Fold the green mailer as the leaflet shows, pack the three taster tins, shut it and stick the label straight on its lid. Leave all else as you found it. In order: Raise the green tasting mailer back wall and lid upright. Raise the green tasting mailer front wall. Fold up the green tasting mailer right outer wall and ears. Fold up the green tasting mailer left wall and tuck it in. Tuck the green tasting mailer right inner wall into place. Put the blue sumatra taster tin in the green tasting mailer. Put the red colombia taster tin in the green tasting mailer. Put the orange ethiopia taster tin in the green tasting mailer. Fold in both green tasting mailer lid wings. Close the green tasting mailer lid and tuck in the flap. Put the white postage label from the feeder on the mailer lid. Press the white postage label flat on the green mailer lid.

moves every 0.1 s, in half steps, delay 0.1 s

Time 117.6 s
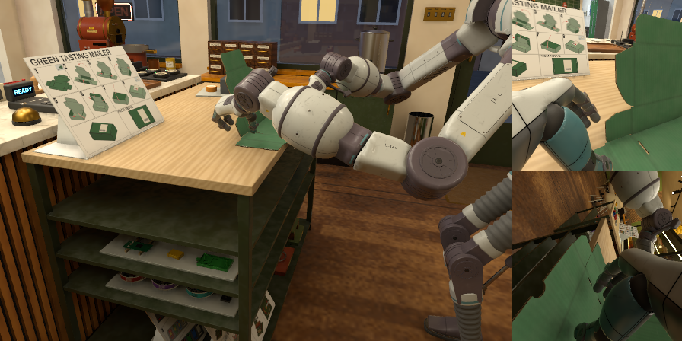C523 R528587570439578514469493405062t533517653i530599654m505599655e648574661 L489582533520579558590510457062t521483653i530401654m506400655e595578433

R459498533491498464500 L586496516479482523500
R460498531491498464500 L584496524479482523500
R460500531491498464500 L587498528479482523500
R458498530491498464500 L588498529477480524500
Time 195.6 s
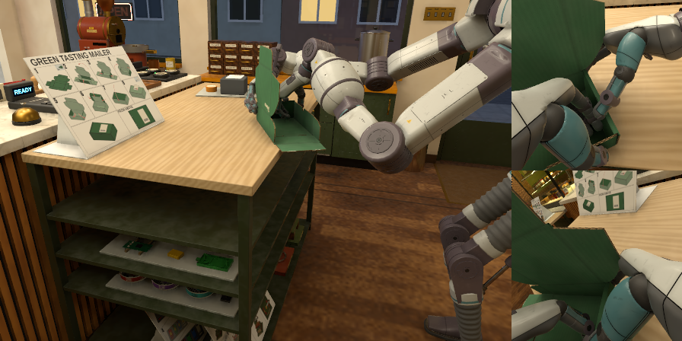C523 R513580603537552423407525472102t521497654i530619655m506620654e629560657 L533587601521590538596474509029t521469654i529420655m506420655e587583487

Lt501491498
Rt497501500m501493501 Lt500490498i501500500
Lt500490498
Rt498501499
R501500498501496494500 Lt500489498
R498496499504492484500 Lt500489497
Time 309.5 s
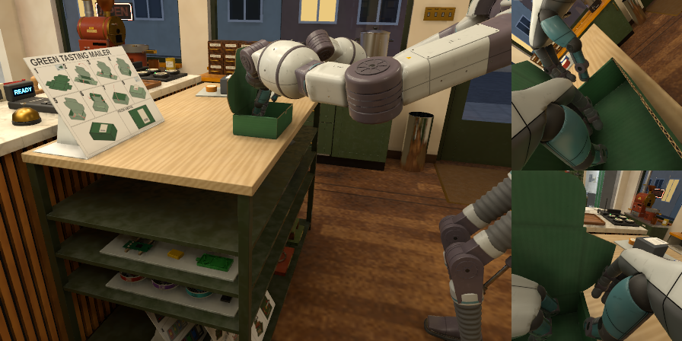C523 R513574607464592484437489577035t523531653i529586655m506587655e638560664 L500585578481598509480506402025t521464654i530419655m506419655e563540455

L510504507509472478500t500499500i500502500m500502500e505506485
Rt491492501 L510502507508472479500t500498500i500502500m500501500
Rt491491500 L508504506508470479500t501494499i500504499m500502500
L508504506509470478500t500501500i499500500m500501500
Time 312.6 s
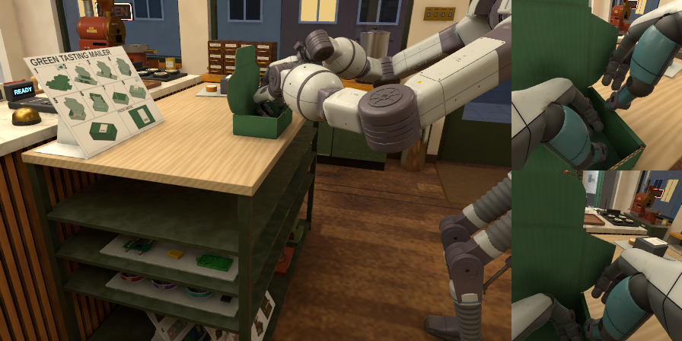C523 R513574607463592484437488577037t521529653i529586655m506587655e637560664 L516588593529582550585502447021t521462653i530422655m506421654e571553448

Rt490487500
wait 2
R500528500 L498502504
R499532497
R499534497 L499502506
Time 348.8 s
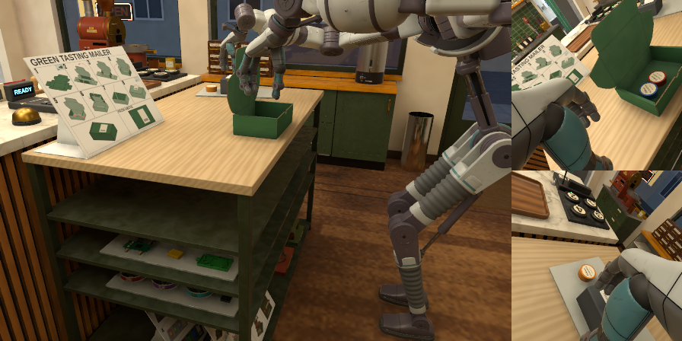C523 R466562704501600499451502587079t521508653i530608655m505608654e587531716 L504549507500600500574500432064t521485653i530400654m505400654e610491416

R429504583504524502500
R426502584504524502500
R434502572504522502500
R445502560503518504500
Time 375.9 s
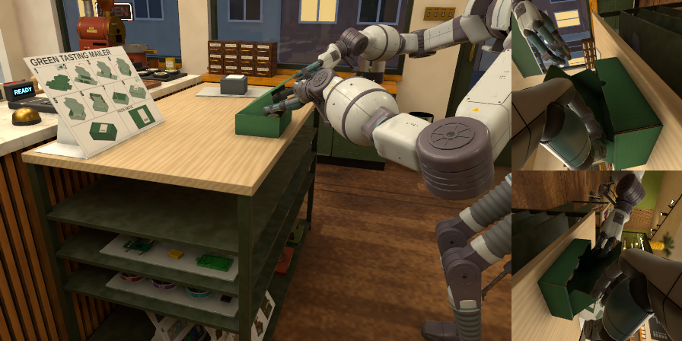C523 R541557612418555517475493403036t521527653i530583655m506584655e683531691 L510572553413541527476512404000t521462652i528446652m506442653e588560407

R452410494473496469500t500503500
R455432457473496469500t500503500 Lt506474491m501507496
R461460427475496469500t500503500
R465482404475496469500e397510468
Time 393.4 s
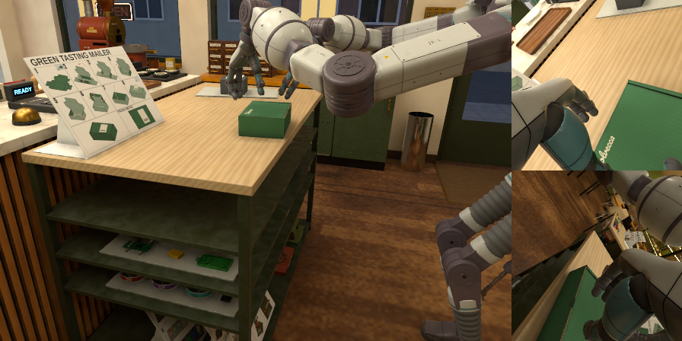C523 R529564579458591505471492405040t522528653i530587655m506589654e638528677 L493560568518597483567475430090t522498654i530386655m506388655e553538466

R543464566492536489500t500504500i500494500m500495500 L521474396505516503500t500491500i500509500m500511500
R541468565493534487500t500504500i500496500m500495500 L524490391504516500500t500491500i500509500m500511500
R536470558495534488500t500501499i500497499m500499500 L524492391504514500500t500491500i500509500m500511500
R528476548495536488500t500508498i500494498m500497499 L525494394504514500500t500492500i500510500m500511500
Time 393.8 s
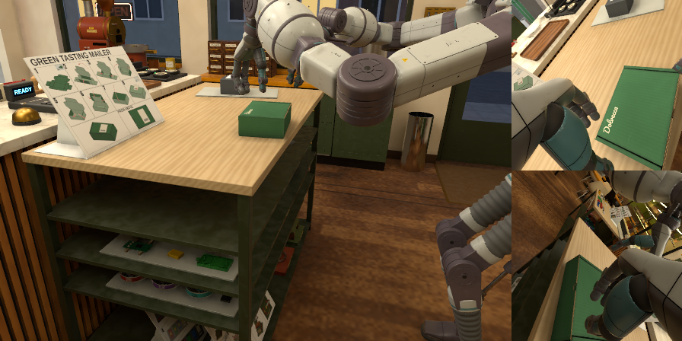C523 R538557593467594509448490415025t522535653i530580655m506580654e650524684 L497555548513598485560480422066t522486654i530398655m506402655e556538446

R520484535493536487500t500502500i500499500m500499500 L525494392504514500500t500491500i500510500m500511500
R516488526493536487500t500503500i500498500 L524496391504516500500t500491500i500511500m500511500
R513490522495536488500t500506498i500496499m500498499e508484506 L522494390504516500500t500490499i500511499m500506499e545492402
R513490522495536488500t500499500i500501500m499500500 L524494391504516500500t500490499m500505499e549488404
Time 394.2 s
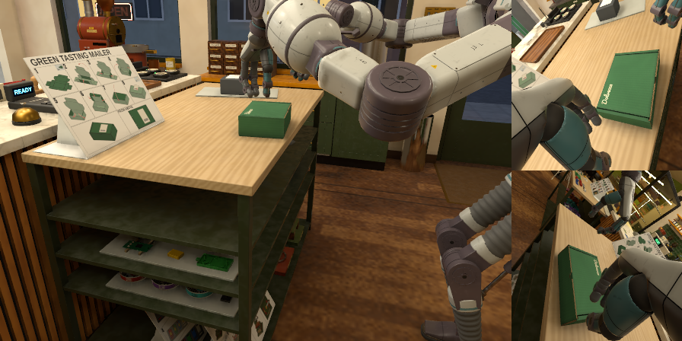C523 R543554600477597512427491432018t522539653i530577654m506579654e656521687 L502553527510599487552484416042t522476654i530411655m506416655e564539426

R513488522494536490500i500503501 L525494392504514500500t500491500i500507500m500503500e554486406
R513490522494536490500m500501501 L525494392504514500500t500496499i500504499m500503500
R511490523495536488500 L524494391504514500500t500502500i500501500m500500501
R511492523493534487500 L524496391504514500500t499500500i500501500m500500501
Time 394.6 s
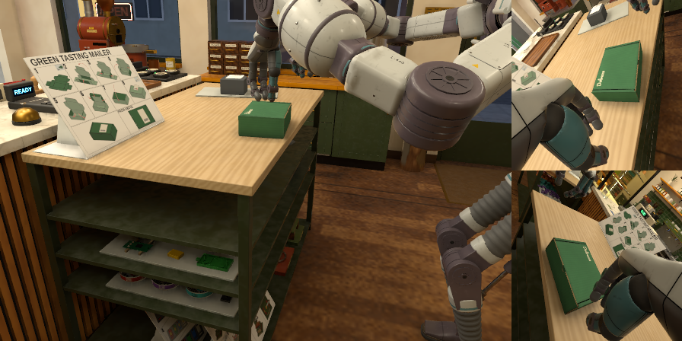C523 R546552604488599512412495453020t521538653i530578655m506579654e657518688 L507552505507599489543487410027t522467653i530419654m506420654e575537407

R510490525495534488500 L524496391504516500500t500498500i500501500m500501500
R510490525495536488500 L524494391504516500500t501488497i500507498m500504498
R511490523495536488500 L524494391504514500500t500498500i500501500m500500499
R511492523495536488500 L524494391504514500500t500498500i500501500m500500499
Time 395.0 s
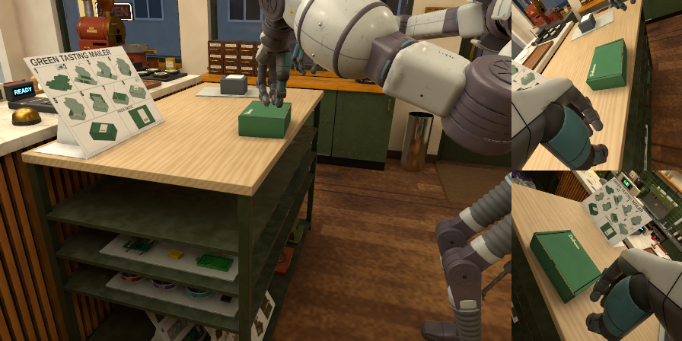C523 R549550609498600509403501477020t521538653i530579655m506579654e657517688 L512550483505600492533491406019t522462652i530422653m506421654e588532390

R511492523495534488500 L524494391504514500500t500496500i500502500m500501500e570448432
R508490524495534488500 L523494393504516500500t500502501i500499501m500499501
R508490524495536488500 L523494393504514502500i500497501
R507490526495536488500 L523494393504514502500
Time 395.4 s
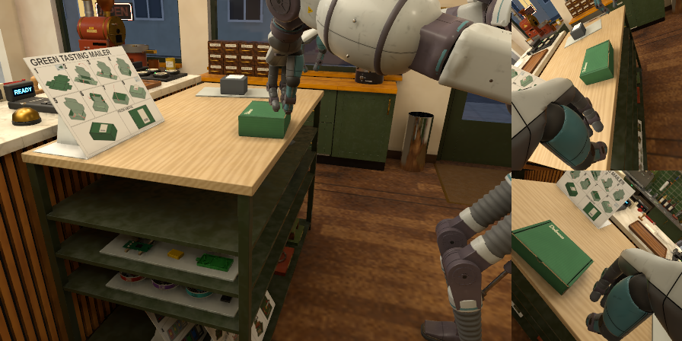C523 R551548614508600503400508501020t521538653i530579655m506579654e657516688 L517549462503600495523495403020t522462653i530422654m506421654e603522376

R507490526495536488500e495486502 L524494391504514500500
R507490526495534488500 L524494391504516500500
R506494519496526491500 L523494393504516500500
R502496510498514495500 L523492393504514502500
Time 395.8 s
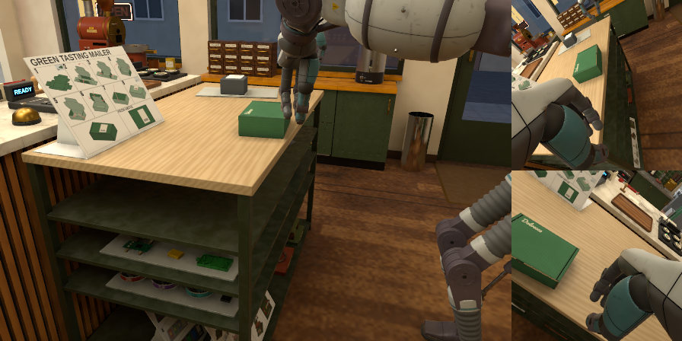C523 R553546619516599496404516525020t521538653i530579655m506579654e656514688 L522548440501600499512498401025t522465653i530419655m506420655e617507366

L520494416502510501500
R500500500 L511496456500506500500
L503502490
L497502501
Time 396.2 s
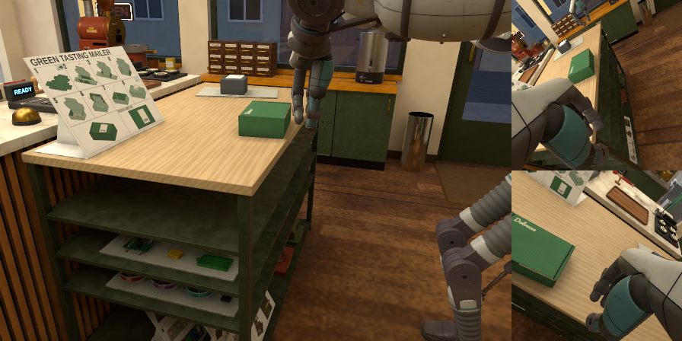C523 R554546619517598495406517528020t521538653i530579655m506579654e655514688 L525546426499600500506500400025t522465653i530419655m506420655e626492362

hold
hold
hold
R501498498 L502500501
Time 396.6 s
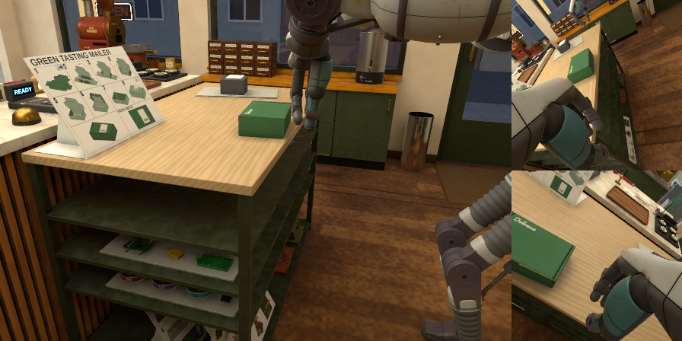C523 R553546619517598495406517528020t521538653i530579655m506579654e655514688 L525547426500600500506500400025t522465653i530419655m506420655e626493362

R501498498 L502500501
hold
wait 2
B501498500
B503494500
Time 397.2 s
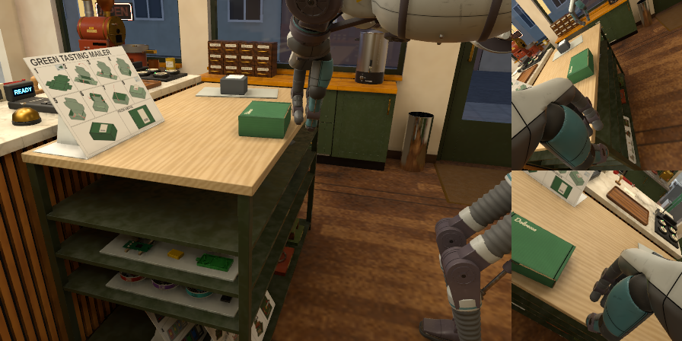C523 R553545619517598495406517528020t521538653i530579655m506579654e655514688 L525547426500600500506500400025t522465653i530419655m506420655e626492362

B506489500
L500500504 B509485500
B511481500
B513477500
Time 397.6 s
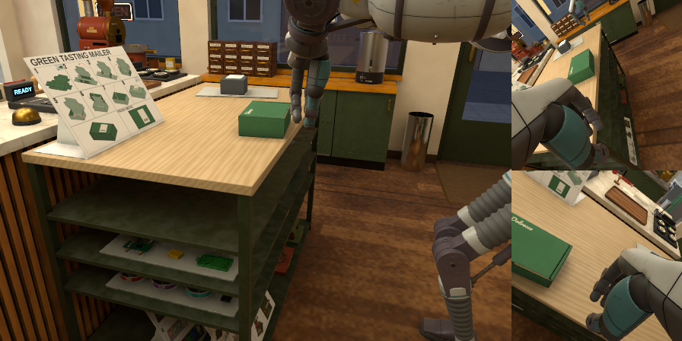C523 R553545623517598496406517528020t521538653i530579655m506579654e654514692 L524547430500600500506500400025t522465653i530419655m506420655e625492366

B515473501
B517470501
B518467501
B519465500
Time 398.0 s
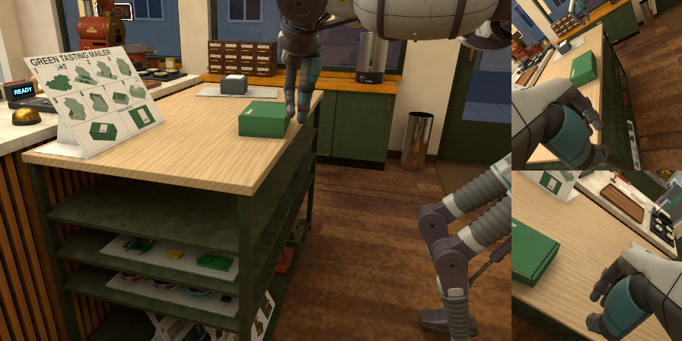C523 R550545634517598495406517528020t521538653i530579655m506579654e651514704 L522547441500600500506500400025t522465653i530419655m506420655e623492378

B521463500
B522461500
B523460501
B523459501
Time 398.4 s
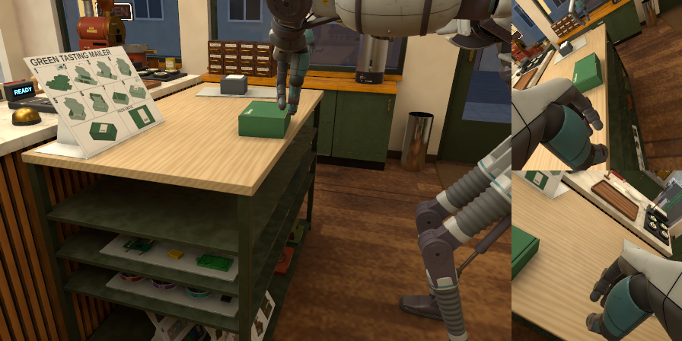C523 R546545651517598495406517528020t521538653i530579655m506579654e647514720 L518547458500600500506500400025t522465653i530419655m506420655e619492394

B523459501
B522459500
B522461500
B521462500
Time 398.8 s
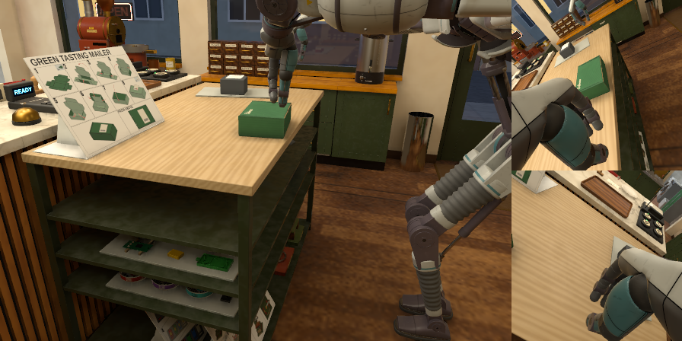C523 R542546670517598495405517528020t521538653i530579655m506579654e643514739 L514547477500600500506500400025t522465653i530419655m506420655e616492413

B520464501
B519466501
B518469501
B516472500
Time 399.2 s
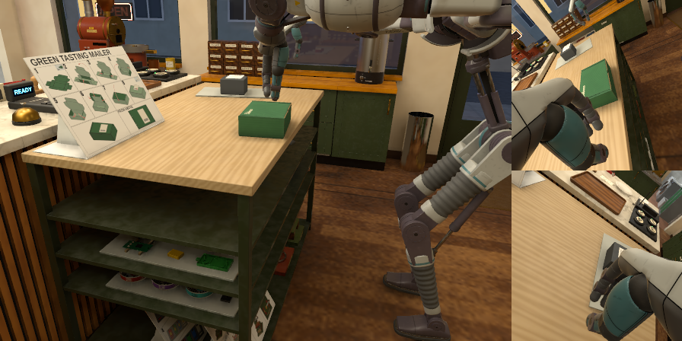C523 R538546686517598495405518527020t521538653i530579655m506579654e639514755 L511547493500600500506500400025t522465653i530419655m506420655e612492429

B513476500
B511480500
B509484500
B507488500
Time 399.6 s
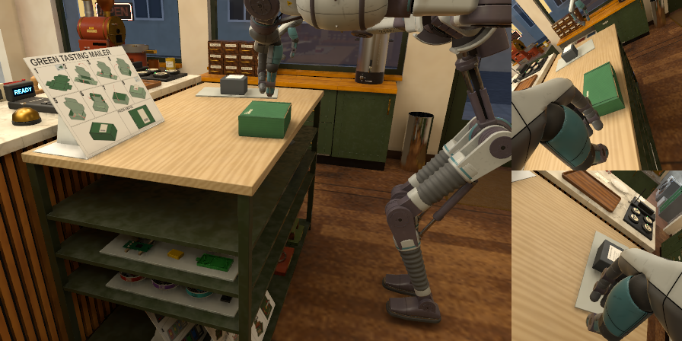C523 R535546698517598495405518527020t521538653i530579655m506579654e636514767 L508547505500600500506500400025t522465653i530419655m506420655e610492441

B504492500
hold
hold
hold
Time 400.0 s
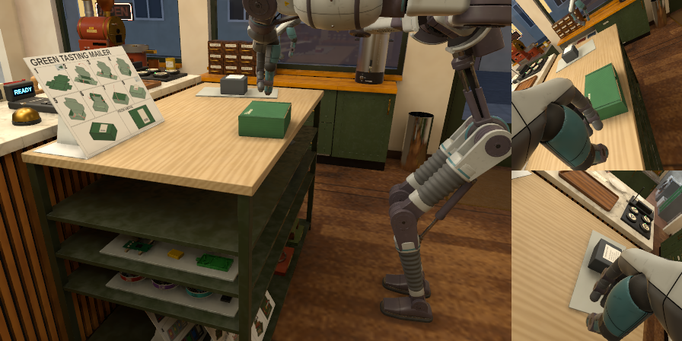C523 R534546702517598495405518527020t521538653i530579655m506579654e635514771 L507547509500600500506500400025t522465653i530419655m506420655e609492445

hold
hold
hold
hold
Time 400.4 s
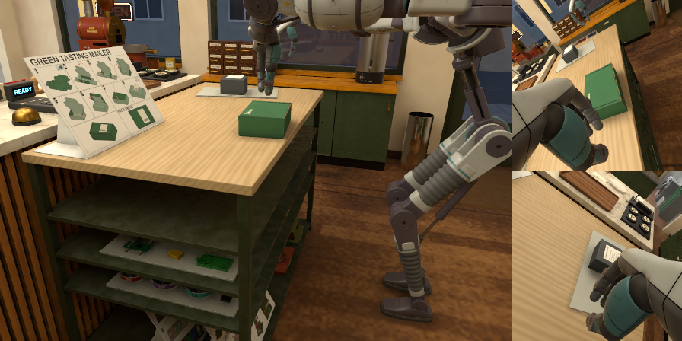C523 R534545701517598495405517527020t521538653i530579655m506579654e635514771 L507547508500600500506500400025t522465653i530419655m506420655e609492445

hold
hold
R479500519493514496500
R460498540488528492500
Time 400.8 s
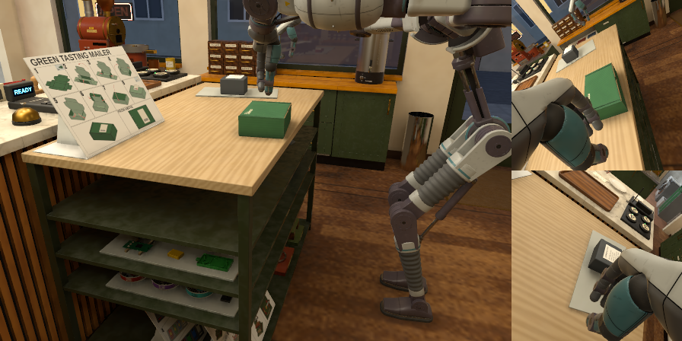C523 R534545701517598495406518528020t521538653i530579655m506579654e635514771 L507547508500600500506500400025t522465653i530419655m506420655e609492445

R446498553483536489500
R446500553483536489500
R449500553485536490500
R451498549487534491500e472496488
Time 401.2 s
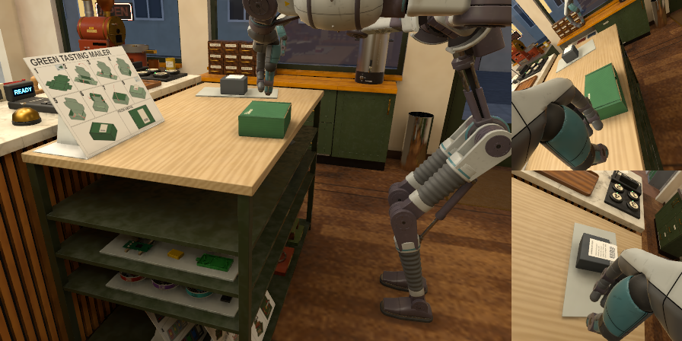C523 R524545711521595479417529547020t521538653i530579655m506579654e631514769 L507547508500600500506500400025t522465653i530419655m506420655e609492445

R450496551487536491500e471494487
R449498553487536491500e469494486
R447500552486536493500
R449500553484534492500
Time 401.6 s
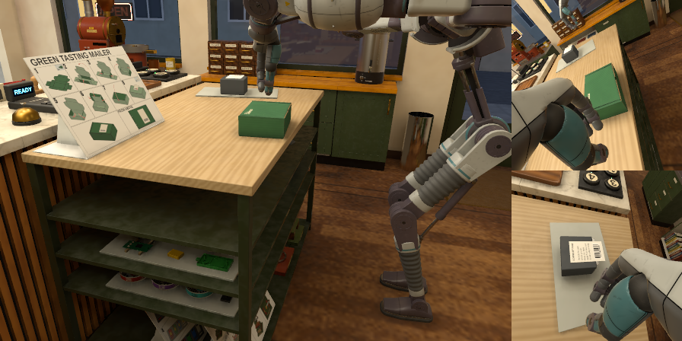C523 R514545721521591464433540563020t521538653i530579655m506579654e625514766 L507547508500600500506500400025t522465653i530419655m506420655e609492445

R449500553485534490500
R451500553487536491500
R450500551487536491500
R451500553487536491500
